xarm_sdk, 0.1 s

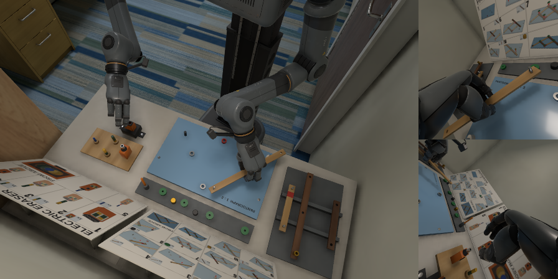R 533 -118 990, 46 11 -88, 58 72 39, 30, tips 17 23 123, 26 70 124, 6 70 124, -13 40 67. L 425 290 913, 0 1 -100, -42 -91 0, 14, tips 16 -32 123, 25 -63 125, 6 -64 124, -14 -43 56. Base. Camera 753 355 1696, -40 -25 -88, -57 82 3
right.set_servo_cartesian([532.9, -117.8, 989.7, 156.0, 15.6, 134.2])
right.set_gripper_position(267)
right.move_thumb(17.0, 23.4, 123.2)
right.move_index(25.6, 69.9, 124.4)
right.move_middle(5.6, 70.3, 124.1)
right.move_ring(-13.1, 40.1, 67.1)
left.set_servo_cartesian([425.2, 289.7, 913.1, -179.8, 0.4, -24.7])
left.set_gripper_position(128)
left.move_thumb(16.4, -32.2, 123.4)
left.move_index(24.9, -62.9, 124.6)
left.move_middle(5.6, -63.5, 124.2)
left.move_ring(-13.5, -42.5, 56.1)
base.move(0.0, 0.0, 0.0)

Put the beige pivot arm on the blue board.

right.set_servo_cartesian([532.9, -117.8, 989.5, 156.0, 15.7, 134.2])
right.set_gripper_position(270)
right.move_thumb(17.1, 22.9, 123.3)
right.move_index(25.6, 70.2, 124.4)
right.move_middle(5.6, 70.5, 124.2)
right.move_ring(-13.1, 40.4, 66.6)
left.set_servo_cartesian([426.3, 254.6, 899.0, -180.1, 0.0, -29.7])
left.set_gripper_position(5)
left.move_thumb(18.8, -52.3, 116.7)
left.move_index(24.0, -52.1, 121.6)
left.move_middle(5.6, -54.7, 120.4)
left.move_ring(-13.4, -42.6, 56.0)
